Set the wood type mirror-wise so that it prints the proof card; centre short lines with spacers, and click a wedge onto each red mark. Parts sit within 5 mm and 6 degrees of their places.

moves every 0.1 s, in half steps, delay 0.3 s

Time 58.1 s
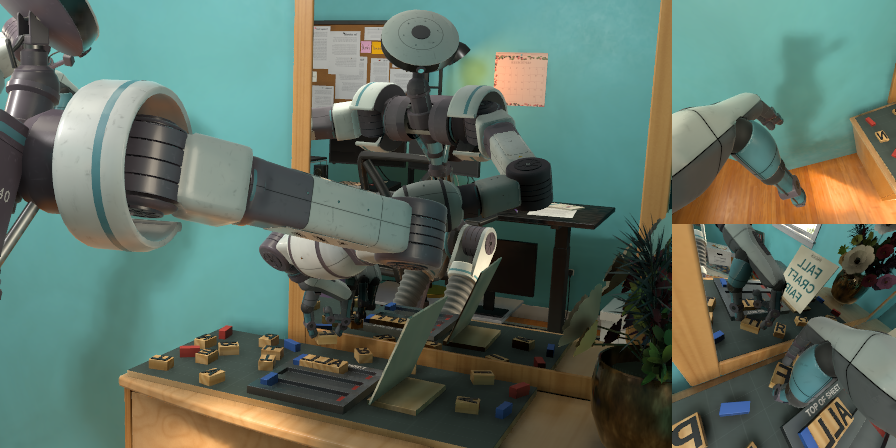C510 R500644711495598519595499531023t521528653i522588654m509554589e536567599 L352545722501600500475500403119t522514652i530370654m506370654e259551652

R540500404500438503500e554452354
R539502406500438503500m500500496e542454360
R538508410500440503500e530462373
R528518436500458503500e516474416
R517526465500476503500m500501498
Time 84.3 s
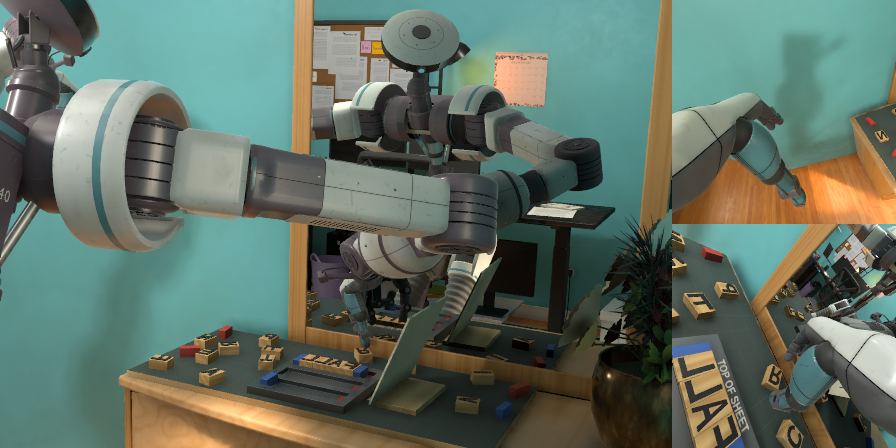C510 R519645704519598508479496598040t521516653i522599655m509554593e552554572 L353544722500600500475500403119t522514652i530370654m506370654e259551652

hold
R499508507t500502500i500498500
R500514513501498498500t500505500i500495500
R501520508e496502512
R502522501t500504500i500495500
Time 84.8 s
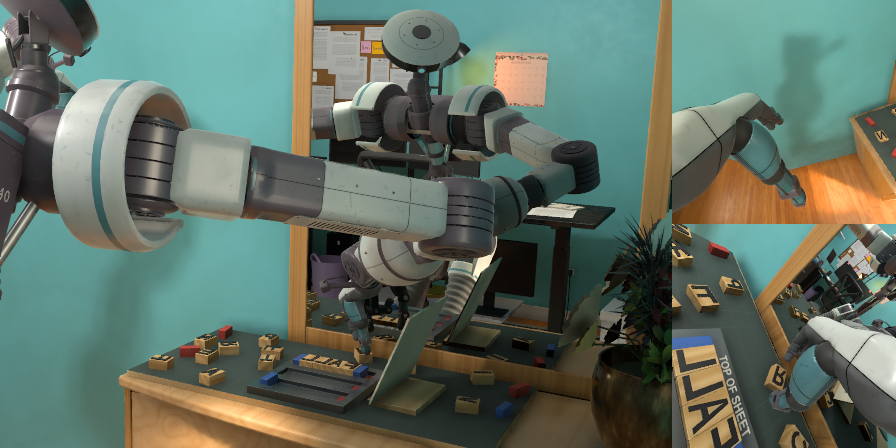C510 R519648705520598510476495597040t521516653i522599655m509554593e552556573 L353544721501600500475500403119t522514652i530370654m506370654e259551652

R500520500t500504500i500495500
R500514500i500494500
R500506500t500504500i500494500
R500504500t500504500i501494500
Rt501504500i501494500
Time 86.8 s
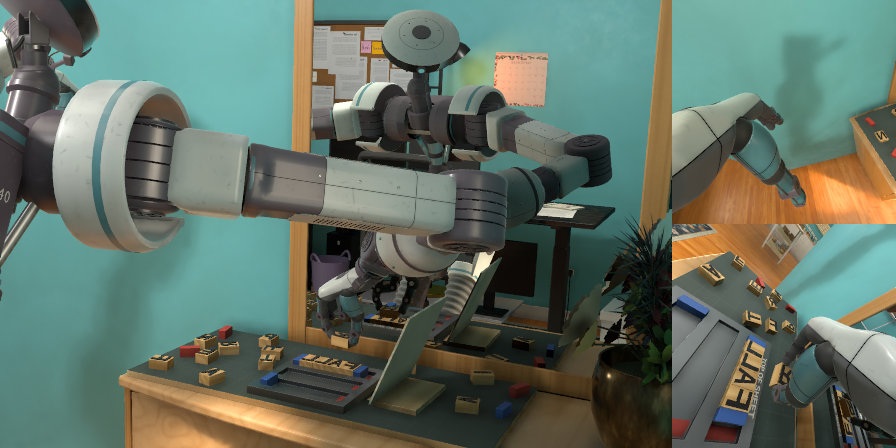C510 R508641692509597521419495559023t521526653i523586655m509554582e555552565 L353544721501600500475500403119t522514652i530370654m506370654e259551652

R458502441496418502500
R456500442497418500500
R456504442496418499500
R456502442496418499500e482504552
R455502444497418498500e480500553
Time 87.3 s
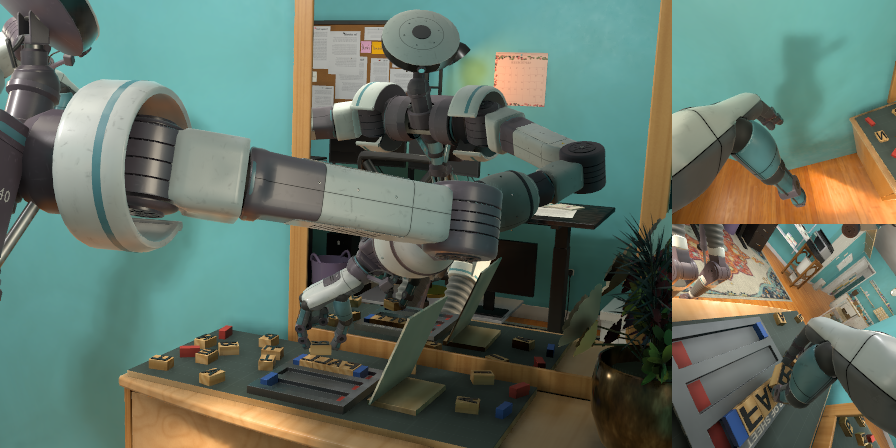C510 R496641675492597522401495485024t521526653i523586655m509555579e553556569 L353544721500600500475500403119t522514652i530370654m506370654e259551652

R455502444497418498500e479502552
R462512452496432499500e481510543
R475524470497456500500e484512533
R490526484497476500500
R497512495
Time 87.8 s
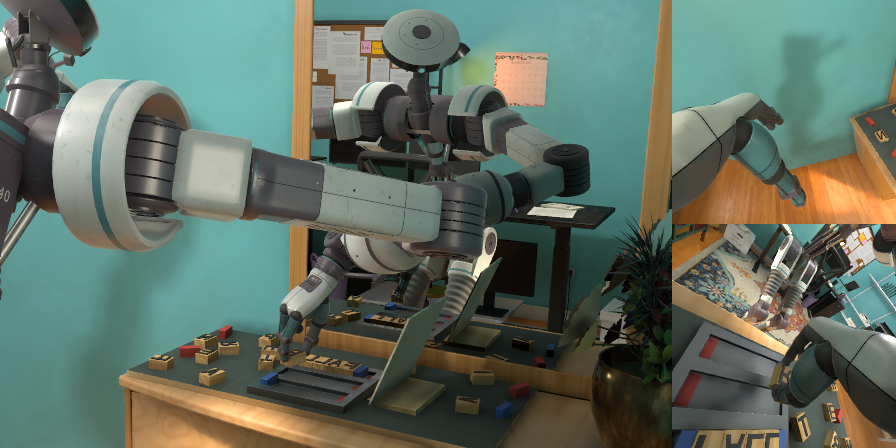C510 R485641661481597512433496426024t521526653i523586655m509556579e549558580 L353544721500600500475500403119t522514652i530370654m506370654e259551652

R500504497498498499500
hold
hold
R497510498
R495522496500500497500
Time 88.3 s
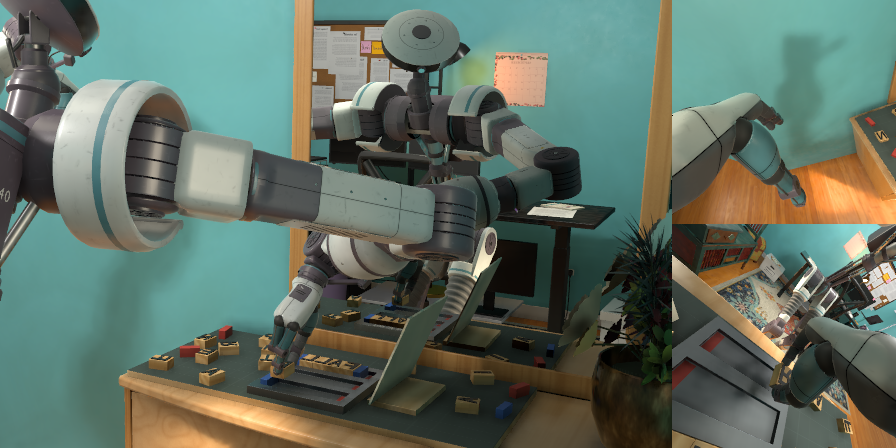C510 R480645655478597505457495410024t521526653i523586655m509556579e546560585 L353544721500600500475500403119t522514652i530370654m506370654e259551652

R497524498
R497520500
R499516502
R499512502
R496506502
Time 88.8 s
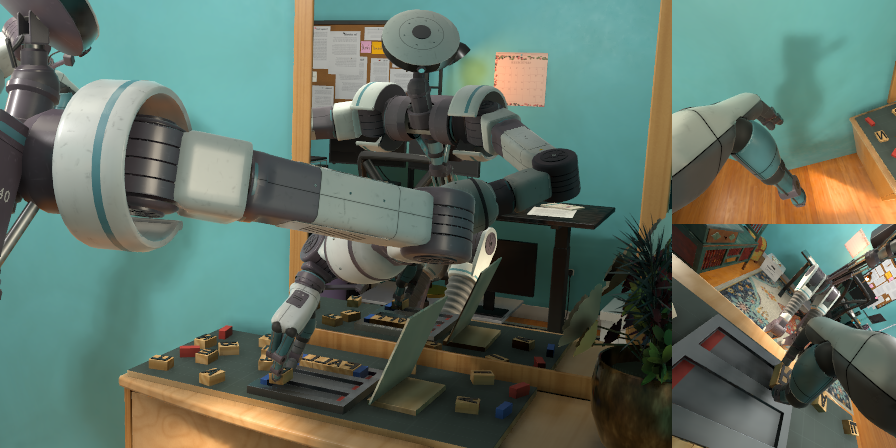C510 R479649654479598504457495410024t521526653i523586655m509556579e546561585 L353544721500600500475500403119t522514652i530370654m506370654e259551652

R493504502t503518497i502483496
hold
hold
hold
R500504500499500502500t501509498i501491498
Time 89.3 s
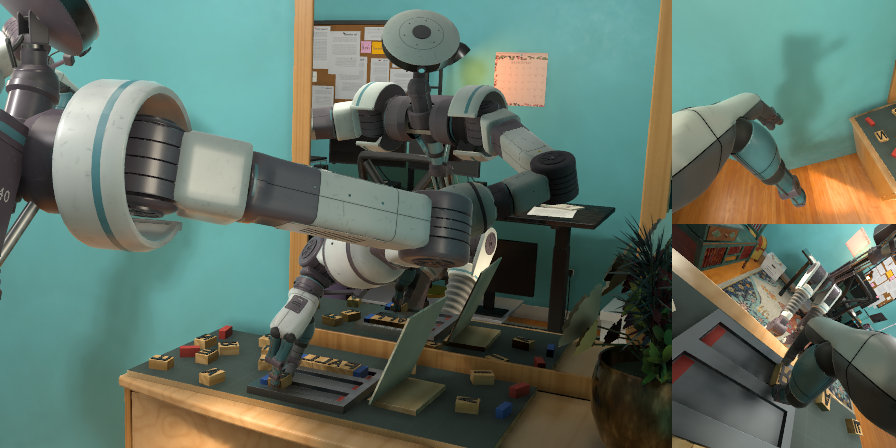C510 R479651655480598505457495410024t522526653i523586655m509556579e545563586 L353544721501600500475500403119t522514652i530370654m506370654e259551652

Rt499500500i500499500
Rt500499500i500501500
Rt500499500
Rt500499500i500500499
Rt500498500i500501500
Rt500494500i499504500m500500501
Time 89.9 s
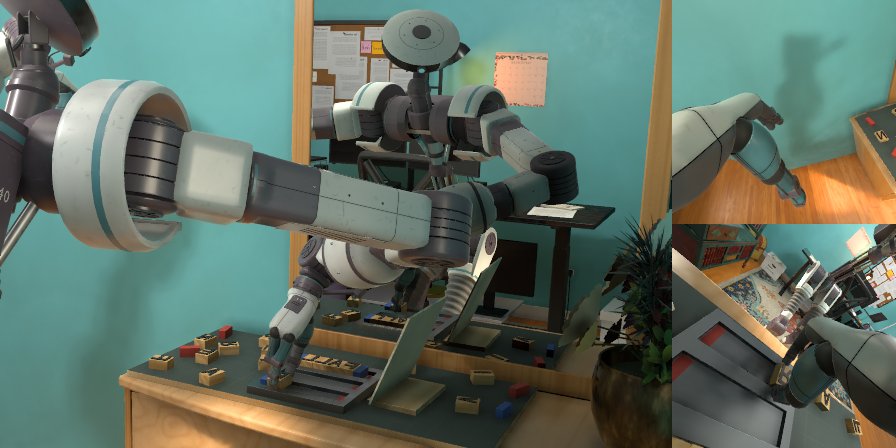C510 R478651655479598505457496410026t522526653i522588655m509556579e545563586 L353544721501600500475500403119t522514652i530370654m506370654e259551652

Rt500490500i499510500m500499506
Rt499486500i499510500m500500507
Rt500487500m500500507
Rt500490500i500502500m500500507
Rt500501500m500499506
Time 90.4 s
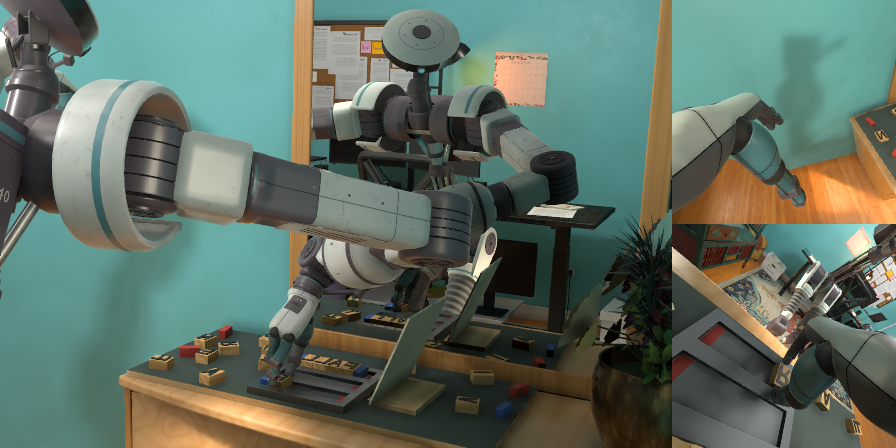C510 R478651655479598505457495410032t522522653i522593655m509555581e545563586 L353544721501600500475500403119t522514652i530370654m506370654e259551652

Rt500506500m500499505
hold
R500498500
hold
Rt500501500
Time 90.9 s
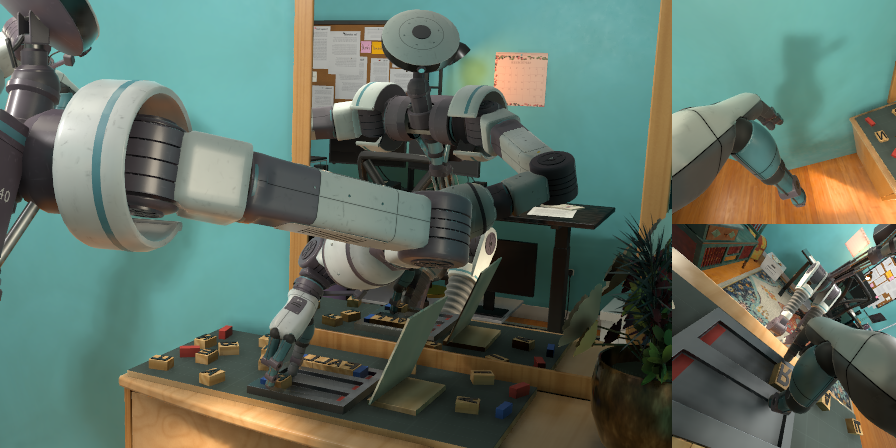C510 R478652655479598504457495410045t521511653i521599655m509554591e545563586 L353544721500600500475500403119t522514652i530370654m506370654e259551652

hold
R499486502
R499462504
R492450527499492494500e491476531
R480454563499480489500e464478581
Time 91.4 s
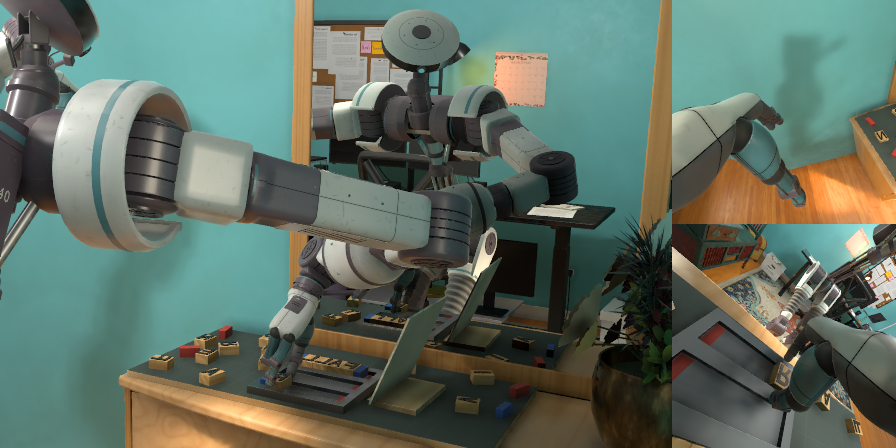C510 R478651655479598504457495410040t521516653i521599655m509554593e545563586 L353544721501600500475500403119t522514652i530370654m506370654e259551652

R469470593497470485500e438488614
R465488605497466482500e419494625
R463502608501466480500e409496621
R465510605503468480500e402494614
R472522583502474484500
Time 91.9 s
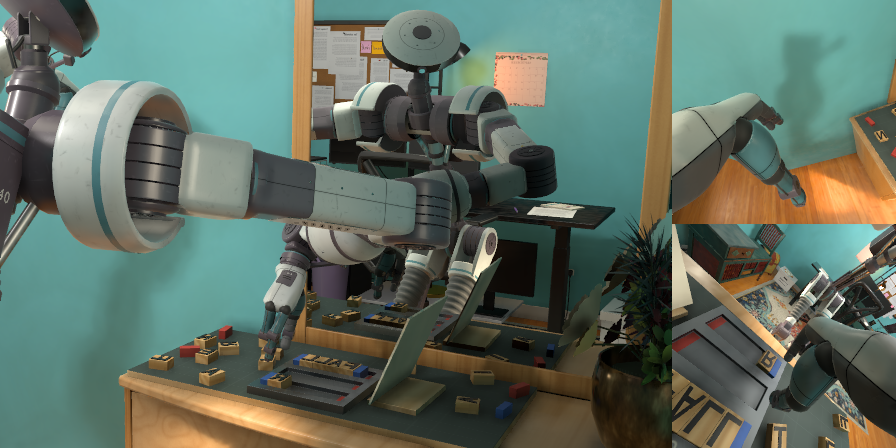C510 R474641669486599500472497404040t521516653i521599655m509554593e538559600 L353544721500600500475500403119t522514652i530370654m506370654e259551652

R483536550503484490500
R492540519502492494500
R499520507
hold
hold
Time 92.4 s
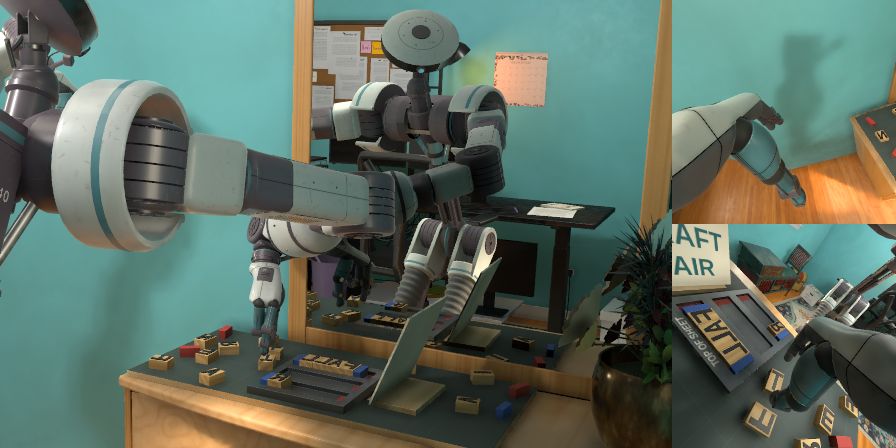C510 R468647690499600499494499400040t521516653i521599655m509554593e517560625 L352544722500600500475500403119t522514652i530370654m506370654e259551652

hold
R500518497t500503500i500496500
R498534496500498500500t500505500i500495500
R498532496i500495500
R500518500t500504500i501494500
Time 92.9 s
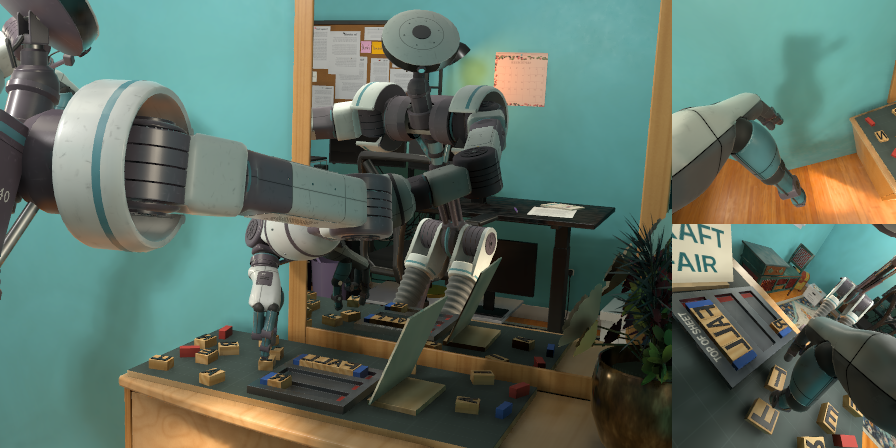C510 R468648690500600500495500400040t521516653i521599655m509554593e515561626 L353544721501600500475500403119t522514652i530370654m506370654e259551652

Rt500503500i501494500
R498502499t500503500i501494500
Rt500503500i500494500
R500502500t500504500i500495500
Rt500499500i500498500
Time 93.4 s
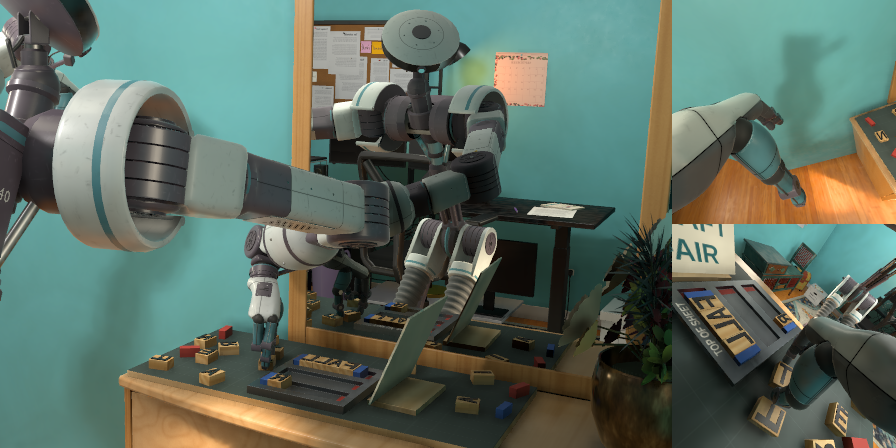C510 R468654690499600500496500400030t521522653i522591655m509554593e514564626 L353544721500600500475500403119t522514652i530370654m506370654e259551652

R500498500t501505500i501494499m500500499
R500478500t501512498i502487497m500500496
R501454498500506500500t501518497i502483496e514474496
R505440494500532500500i502484496m500500496e529470482
R509444489500558500500t501519497i502482496m500500496e545482462
R513466487502576501500i503482496m500500496e555498450
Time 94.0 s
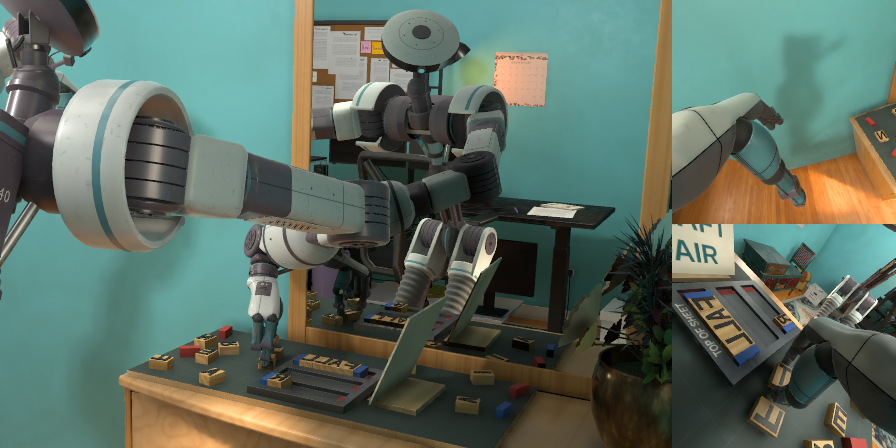C510 R467653690500600500496500400025t521524653i523585655m509554591e515564626 L353544722500600500475500403119t522514652i530370654m506370654e259551652

R514486486500582503500m500500496e559506439
R512496484500584503500t502518496m500500496e559508432
R512498484500586503500e561506423
R512500484500586503500m500500496e560504418
R512500484500586503500e560502412
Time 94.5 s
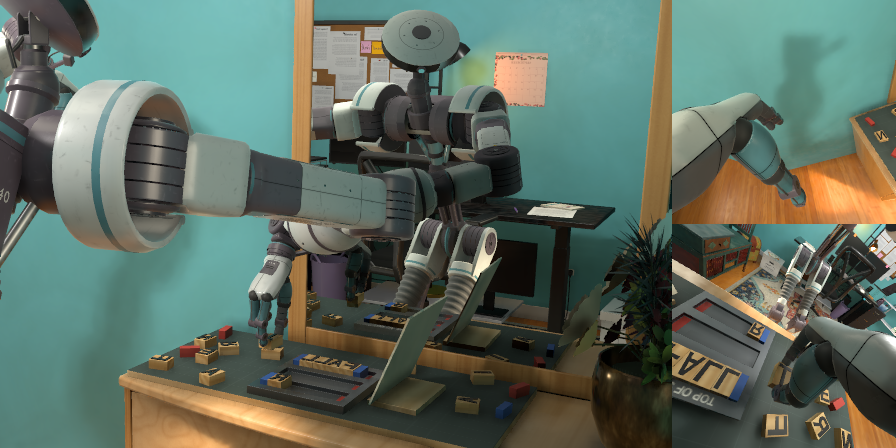C510 R470641687501600501446501416024t521526653i523585655m509554585e526560616 L353544721501600500475500403119t522514652i530370654m506370654e259551652

R512502484500586503500e558496408
R514502486503584502500m500502499e553492407
R514500486503584502500e549486406
R511500483503584502500e543482411
R510500485503578502500e534478425
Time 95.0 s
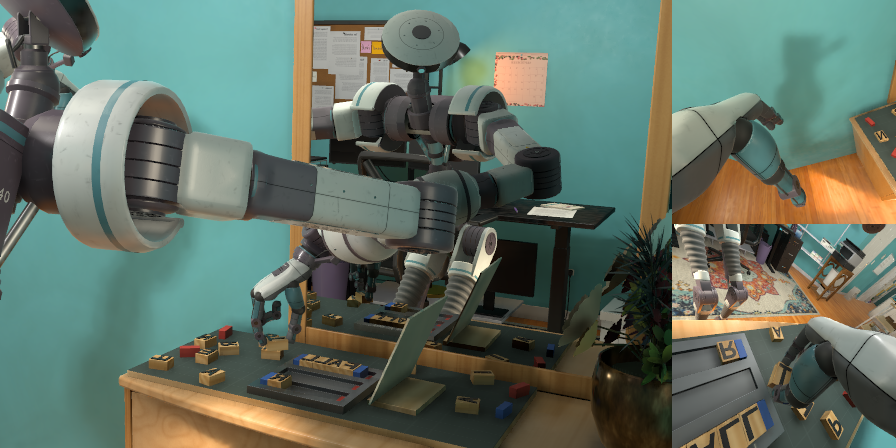C510 R473641683501600500402501480023t521526653i523585655m509554580e542560594 L353544721501600500475500403119t522514652i530370654m506370654e259551652

R510500487503570502500
R510502487502564501500
R509500489502560501500
R506500489502558501500e512512453
R507500488502558501500e506538451
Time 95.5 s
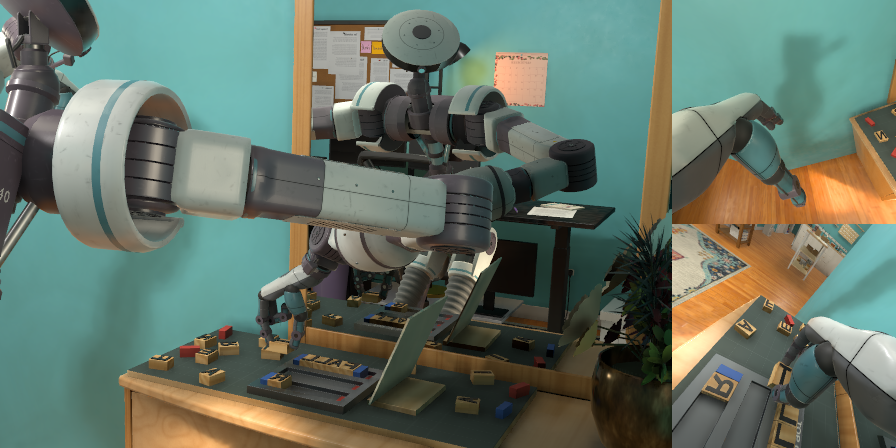C510 R476641680501600500411501546024t521526653i523585655m509556579e552554574 L353544721501600500475500403119t522514652i530370654m506370654e259551652

R509502489503560500500e502550453
R509500489501562498500e499542466
R510502487501568498500e497530482
R510500490501572498500
R512502489501574498500
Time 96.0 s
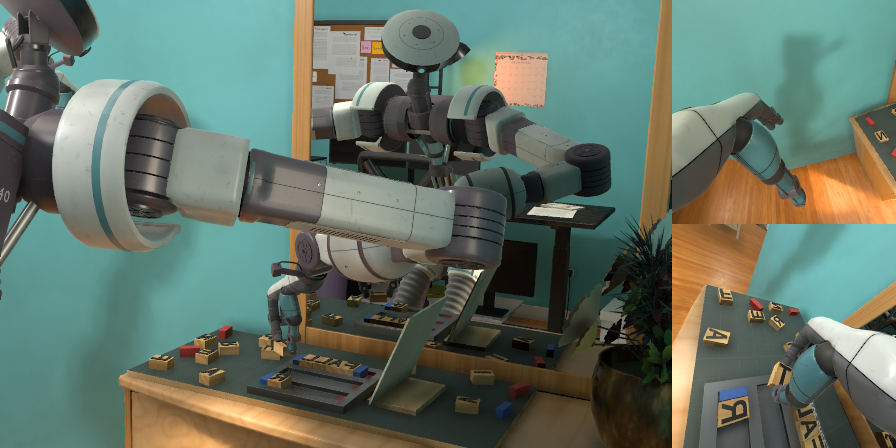C510 R478641677500600499450501586024t521526653i523585655m509556579e554559562 L353544721501600500475500403119t522514652i530370654m506370654e259551652

R512502489501580498500
R510510487502570497500
R506524492501546496500
R504526495498524496500
R500516497498510499500
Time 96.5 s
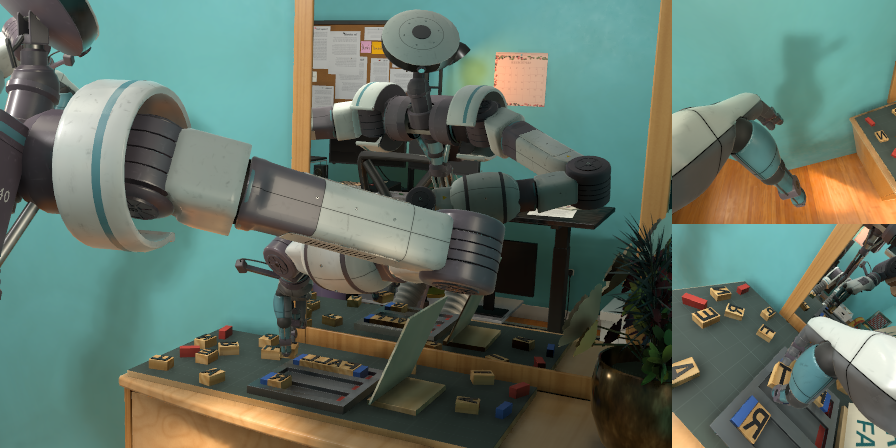C510 R481641673500600499513501599024t521526653i523585655m509556579e552568561 L353544721501600500475500403119t522514652i530370654m506370654e259551652

hold
hold
Rt503518496
R500508503498500499500e499498507
R501520506498502499500e496504512
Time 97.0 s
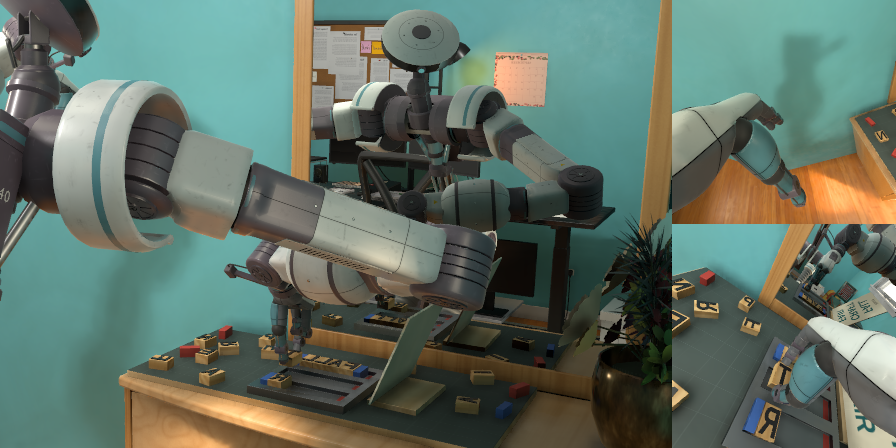C510 R482645672500600500543500590024t521526653i523585655m509556579e550573563 L353544722500600500475500403119t522514652i530370654m506370654e259551652

R501526506
R499524502
R497518500
R497512500
R497508500
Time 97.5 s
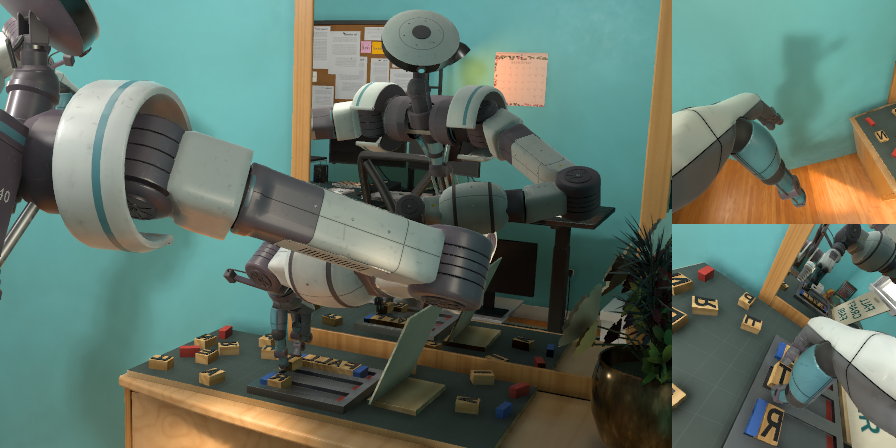C510 R482649673501600499544500590024t522526653i523585655m509556579e549574565 L353544722500600500475500403119t522514652i530370654m506370654e259551652

R496504502
R496502502
hold
hold
R499502502t501509499i501491498
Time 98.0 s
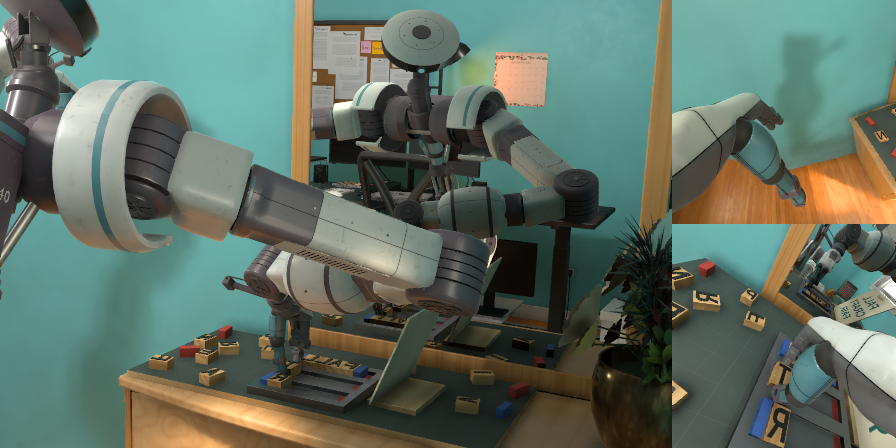C510 R482652673501600499544500590024t522526653i523585655m509556579e548576566 L353544721501600500475500403119t522514652i530370654m506370654e259551652

Rt500499500i500499500
R498502499i500501500
hold
R500500500t501500500i500501500
Ri500501500
Rt500496500i499504500
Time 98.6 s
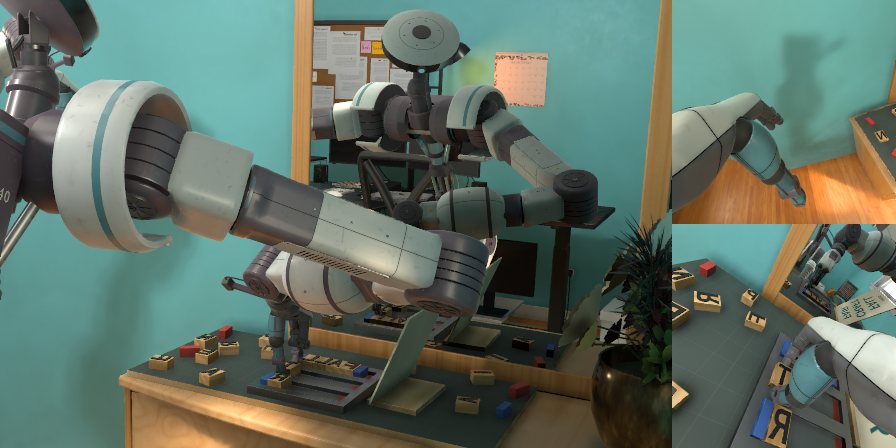C510 R481652673501600499544500590027t522524653i523586655m509556579e548576566 L353544721501600500475500403119t522514652i530370654m506370654e259551652

R500496500
R500482500i500504500
R500468500t500501500m500499503
R500474500i500502500m500499506
Rt500503500m500498509
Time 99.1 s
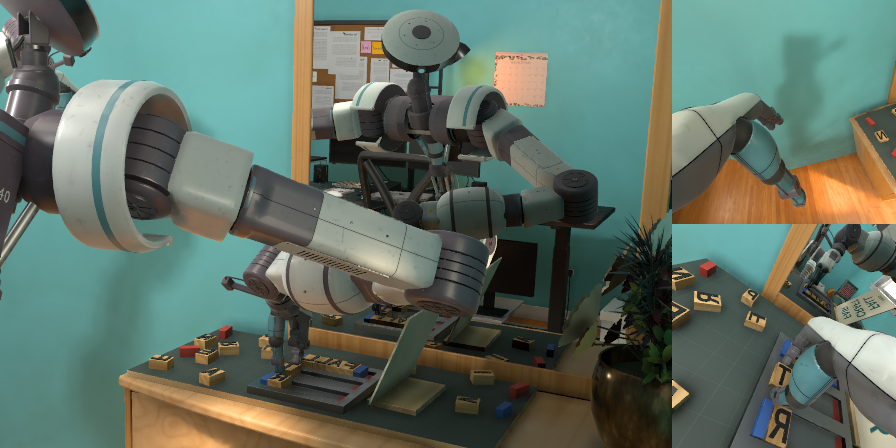C510 R481652673501600499544500590030t522522653i522589655m509556579e548576566 L353544721500600500475500403119t522514652i530370654m506370654e259551652

Ri499500500m500499509
Rm500500507
hold
hold
R499482504500494500500t499497500i500503499m499500501
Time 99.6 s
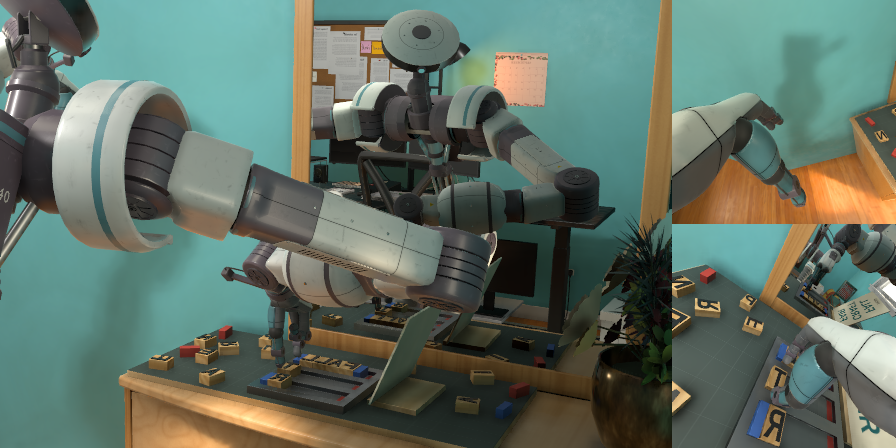C510 R481647673501600499544500590030t522523653i522593655m509554588e549575566 L353544721501600500475500403119t522514652i530370654m506370654e259551652

R497468510500484500500t499494500i500506499
R490470525500460500500i500506500e510468500
R485486539500436500500t500496500e510464503
R483492548500426500500
R484498549499424502500
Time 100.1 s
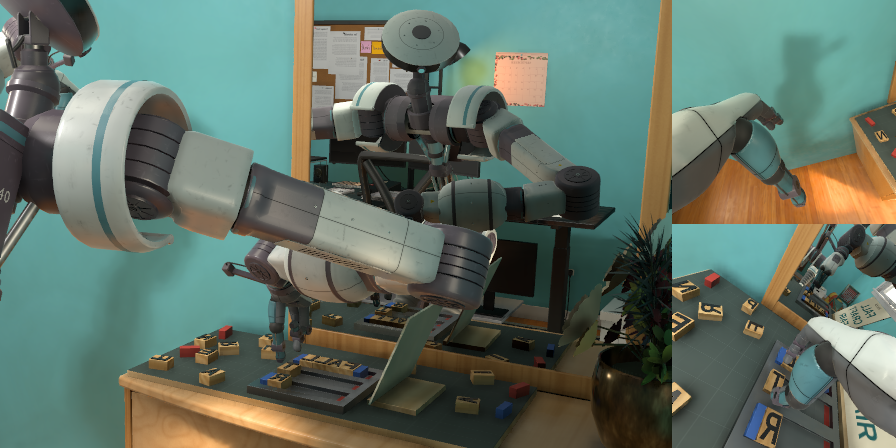C510 R481643674501600500539500592034t522521653i522595654m508554592e549573566 L353544721501600500475500403119t522514652i530370654m506370654e259551652

R485498547500428503500
R486500543500432503500
R486500540500436503500e492476542
R487500538500440503500e489476550
R488500541500440503500e483488553
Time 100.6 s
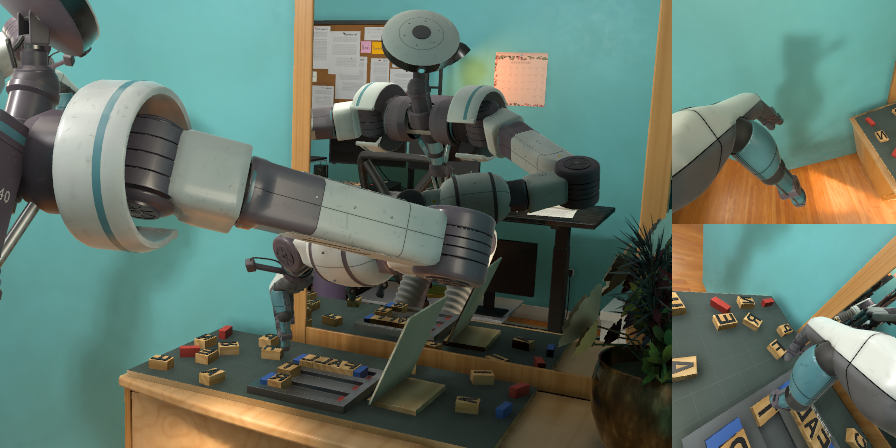C510 R477641686503600499475501597039t521517653i522599655m508554592e550566570 L353544721500600500475500403119t522514652i530370654m506370654e259551652

R486502540499440502500e476504560
R486500540499440502500e467516564
R485506542499436502500e458524572
R485512544500430500500e444528586
R486524540500438500500
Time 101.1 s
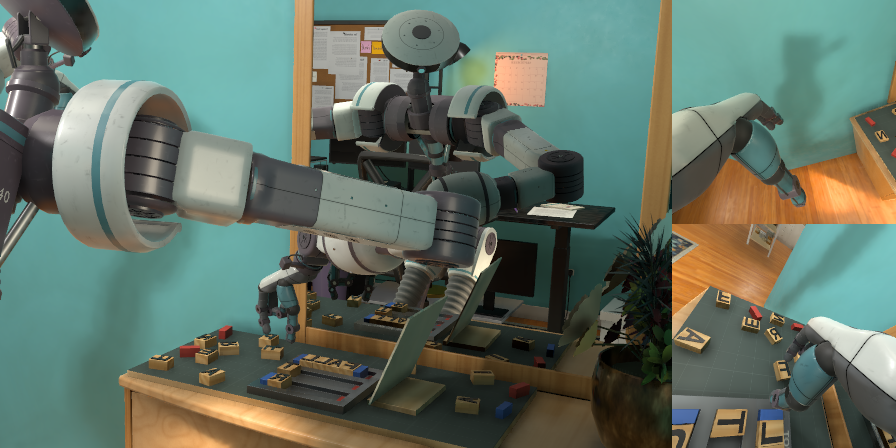C510 R473641696501600501426501567039t521517653i522599655m508554592e546562584 L353544721500600500475500403119t522514652i530370654m506370654e259551652

R490536525498462499500
R497536508498484499500
R500516500
hold
hold
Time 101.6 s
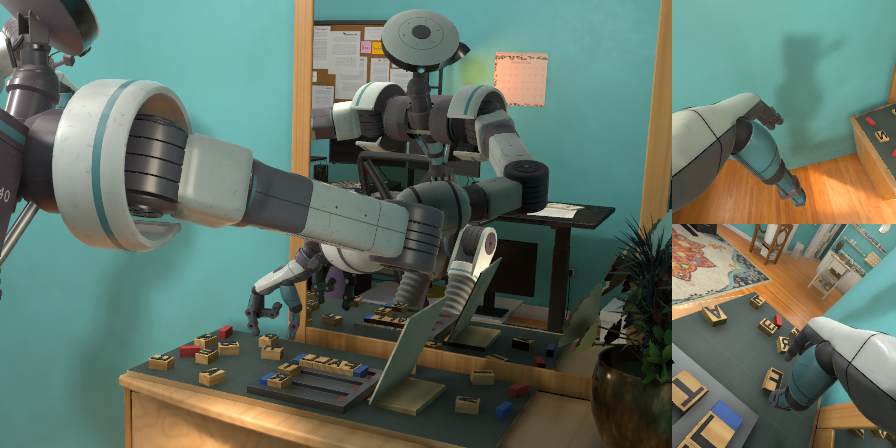C510 R469646707500600500402500520039t521517653i522599655m508554592e534570602 L353544722500600500475500403119t522514652i530370654m506370654e259551652

hold
hold
hold
R502500501
hold
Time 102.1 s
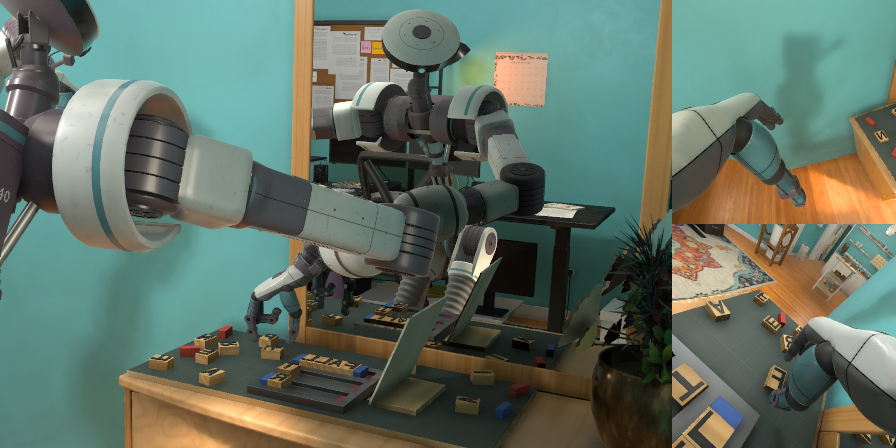C510 R469648706500600500402500518039t521517653i522599655m508554592e533571603 L353544721500600500475500403119t522514652i530370654m506370654e259551652

hold
hold
R498518499500498500500t500505500i500497500
R498532499t500506500i500495500
R498530499t500506500i500495500
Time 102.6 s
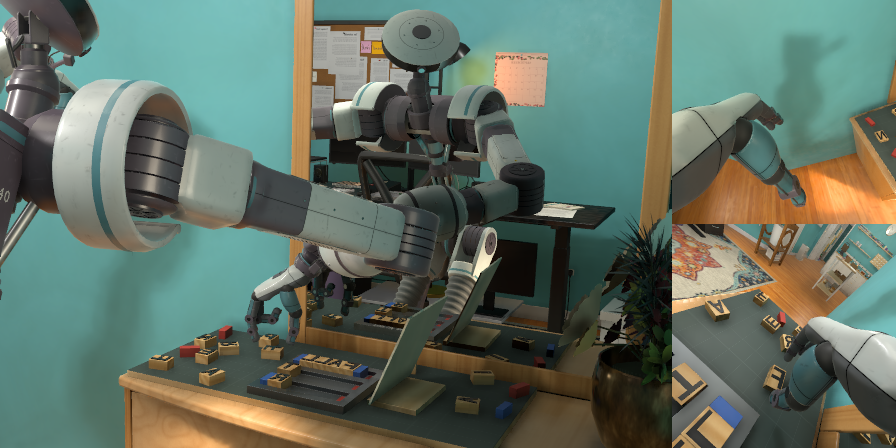C510 R469648707500600500402500519039t521517653i522599655m508554592e533571603 L353544721501600500475500403119t522514652i530370654m506370654e259551652

R503516500t500504500i500495500
R501508498t500503500i500494500
Rt500503500i500494500
R500502500t500503500i500494500
Rt500504500i501494500
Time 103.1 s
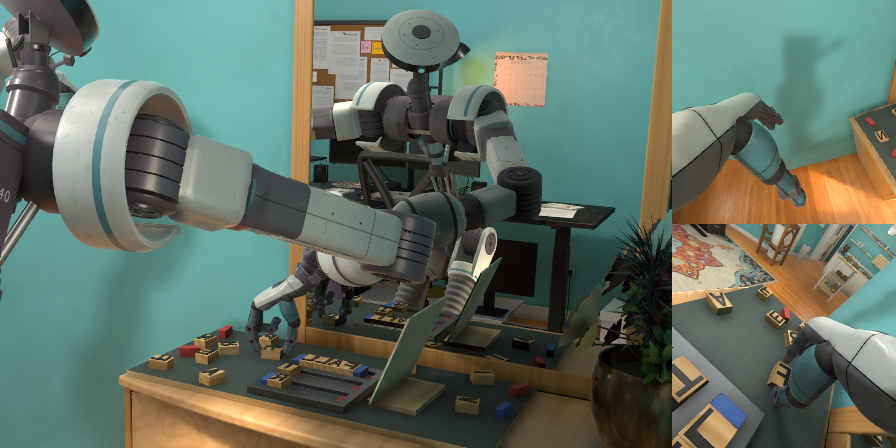C510 R469654707500600500402500518031t521523653i522594655m508554592e531574603 L353544722500600500475500403119t522514652i530370654m506370654e259551652

Rt500499500i500498500
R500498500t501506499i501492498m500500499
R500478500t501513498i502486497m501500496e507484501
R502456497500504500500t501518496i502483496e516472492
R511442480500526500500m500500496e541464458
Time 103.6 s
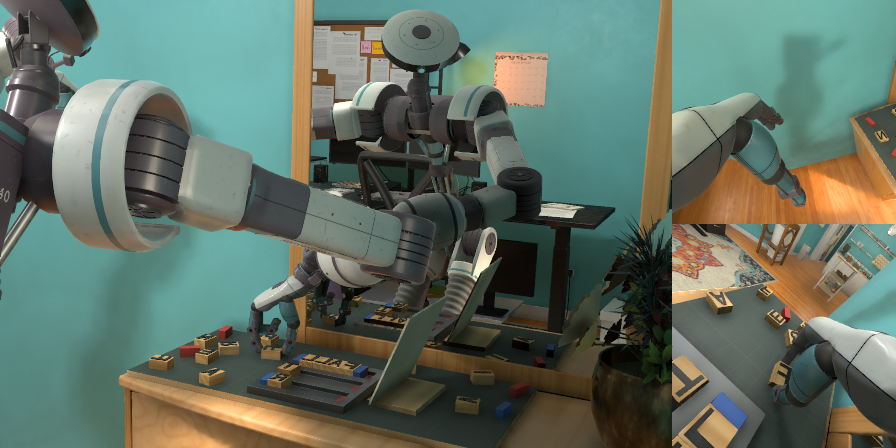C510 R469654706500600500402500518026t521525653i522588655m508554592e531574603 L353544721501600500475500403119t522514652i530370654m506370654e259551652

R520444462500552500500t502519496i503483496m500500496e560460425
R526462452502564501500m500500496e564460410
R527482450502566501500m500500496
R524496450502566501500
R522498456502564501500m500500496e534490422
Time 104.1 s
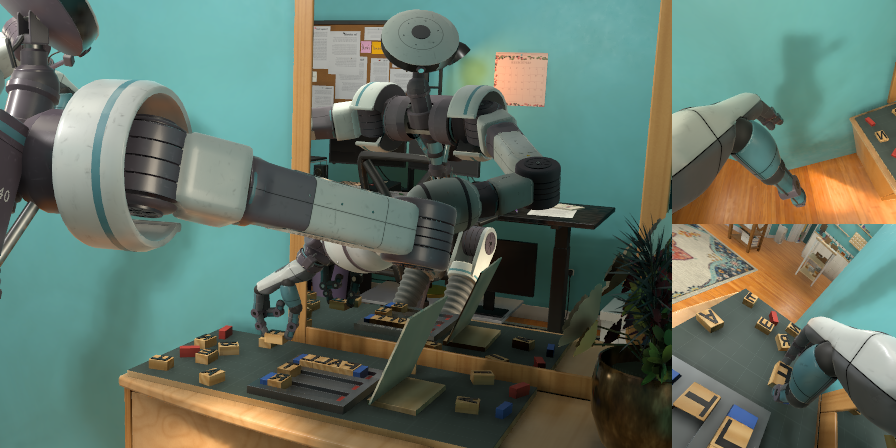C510 R472642701501600500410501543023t521527653i523586655m509554586e539567595 L353544722501600500475500403119t522514652i530370654m506370654e259551652

R519498457500562503500e523520423
R523500455499562502500e517532427
R526502454500564500500m500501498
R526500454501566498500
R526498452501570498500
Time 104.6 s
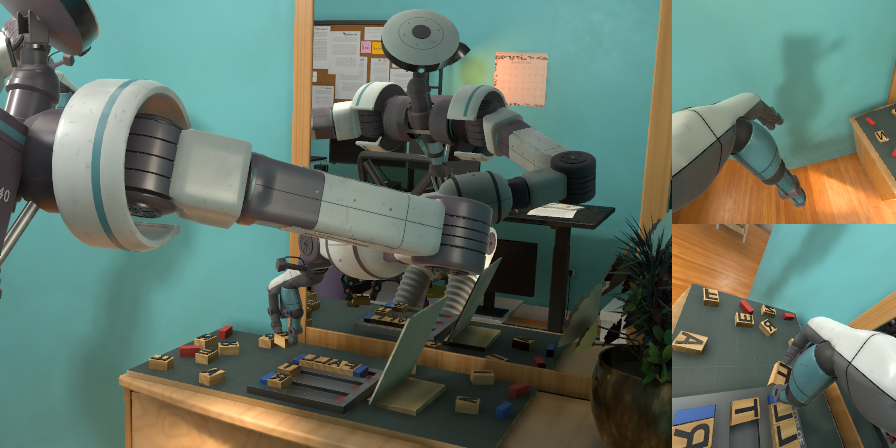C510 R478641689501600500450500586023t521527653i523586655m509554581e550563573 L353544722501600500475500403119t522514652i530370654m506370654e258551652

R528502448500574500500
R530504447500578500500
R527510453498570499500e496516489
R519522467500548497500e494514501
R509526482498526496500
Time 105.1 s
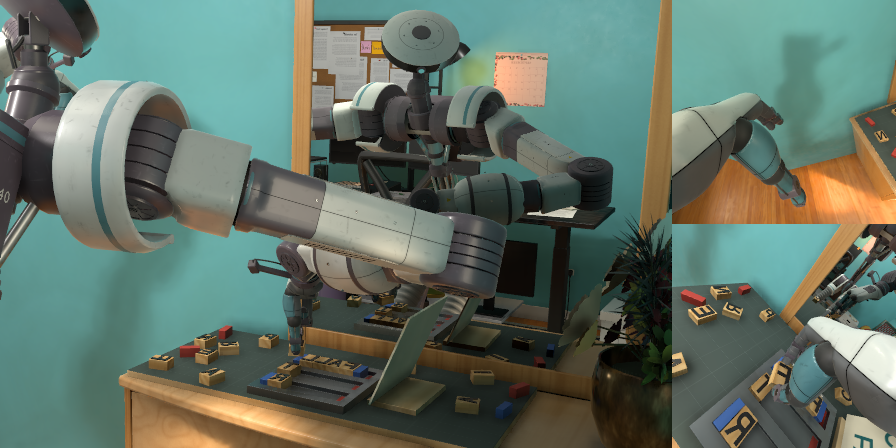C510 R486641675500600500513500599024t521527653i523586655m509555579e553567558 L353544721501600500475500403119t522514652i530370654m506370654e259551652

R503520492497510498500
hold
hold
Rt503518497i501483496
hold
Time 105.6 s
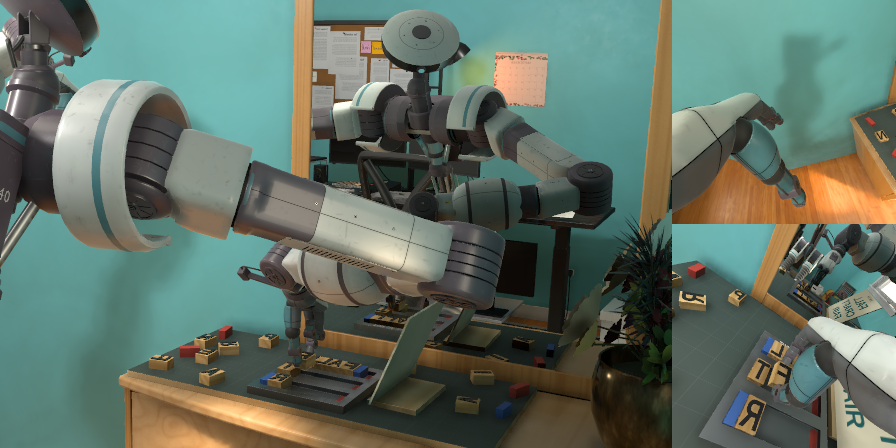C510 R489645669501600500543500590024t521527653i523586655m509555579e552571557 L353544721501600500475500403119t522514652i530370654m506370654e259551652

hold
R502510501500504500500
R502522501500508500500
R500528500499506502500
R500524500
R499516502
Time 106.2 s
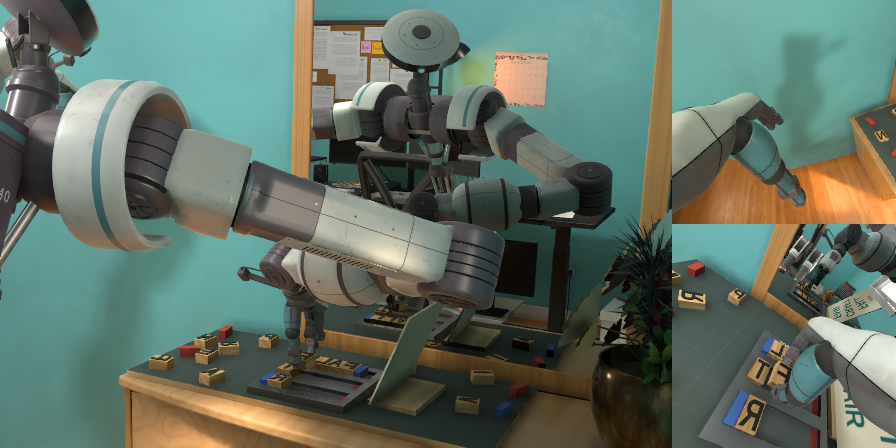C510 R490645669501600500543500590024t522527653i522587655m509555579e552571557 L353544721501600500475500403119t522514652i530370654m506370654e259551652

R497510500
R496506502
R495506503
R496504502
hold
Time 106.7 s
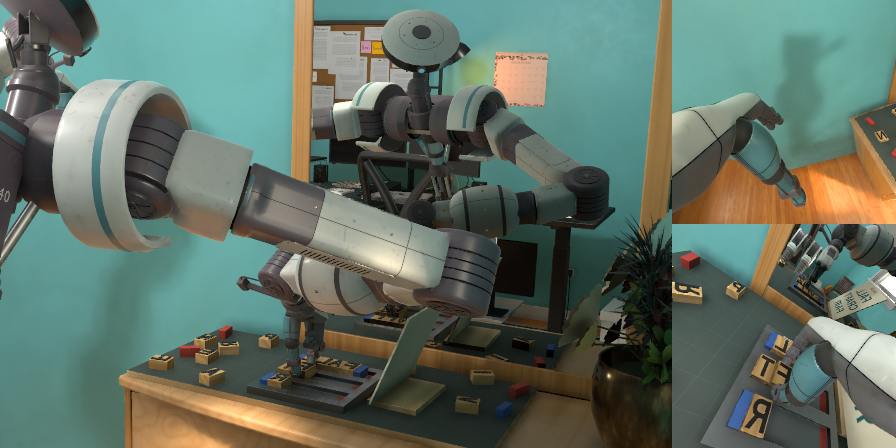C510 R489651669500600499546501589024t522527653i522587655m509555579e551574558 L353544721500600500475500403119t522514652i530370654m506370654e259551652

hold
Rt501511498i501489498
R500502500t500502500i500498500
Rt500499500i500501500
hold
R500502500t500499500i500501500
Ri500501500
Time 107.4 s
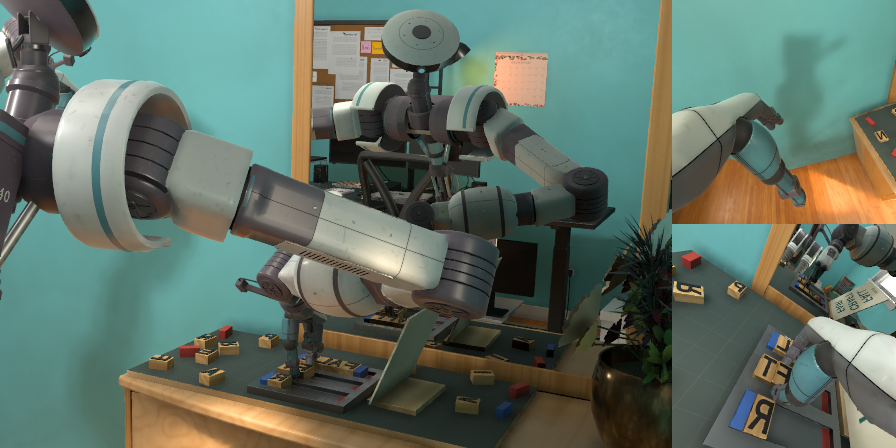C510 R489652669501600499546501589024t522526653i522587655m509555579e550575559 L353544721501600500475500403119t522514652i530370654m506370654e259551652

R500500500t500497500i499504500
R500496500
R500482500i499504500
R500468500i500501500
R500476500t500501500m500499504
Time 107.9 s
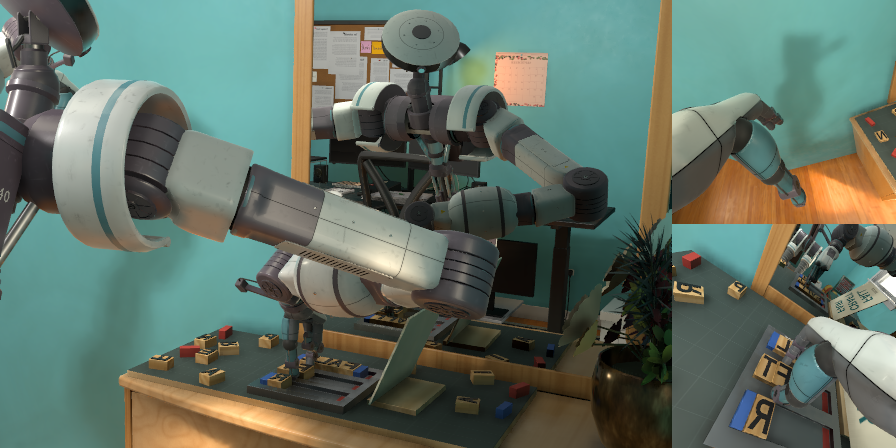C510 R489652669500600499546501589028t522524654i522589655m509555579e550575558 L353544721501600500475500403119t522514652i530370654m506370654e259551652

R500490500m500499508
Rm500498509
Rm500500508
R499498502t500499500i500501500m500501506
R493482499t500495500i500505500m500501504
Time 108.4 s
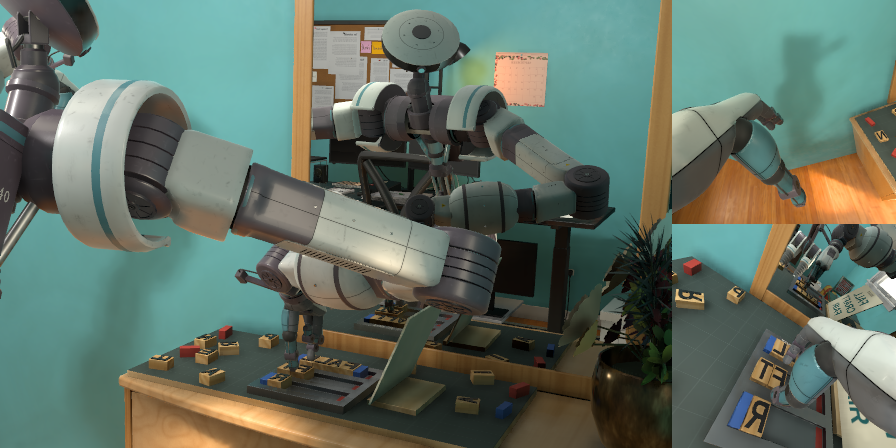C510 R489647669500600499546501589030t522523654i522592655m509554583e551573558 L353544721501600500475500403119t522514652i530370654m506370654e259551652

R481466498500502500500t500494500i500507500
R450470496501508498500t500495500e488512534
R415484494500510500500e475530557
R398494493500510500500e464546571
R395498493500512500500e455554576
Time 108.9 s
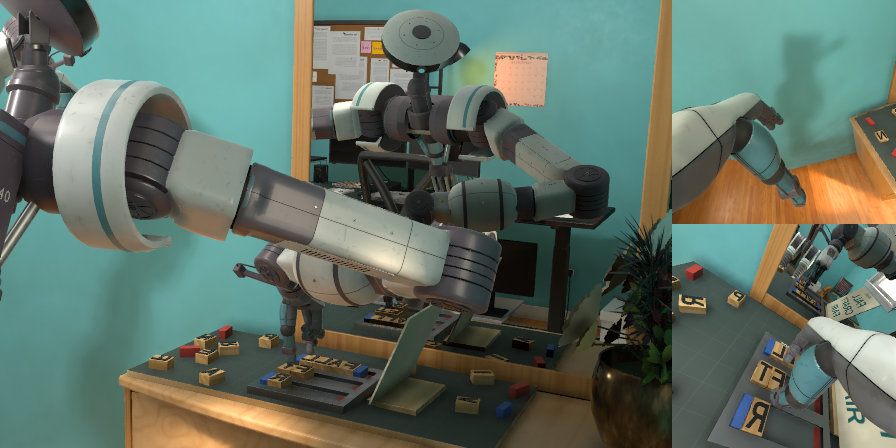C510 R487643669500600499547501588036t521520654i522597655m509554592e551573559 L353544721500600500475500403119t522514652i530370654m506370654e259551652

R395502491498512499500e448556579
R398502490498510499500e439556580
R399510492498510499500e433558575
R405518491500510500500e432556566
R437530496500508500500e450542540
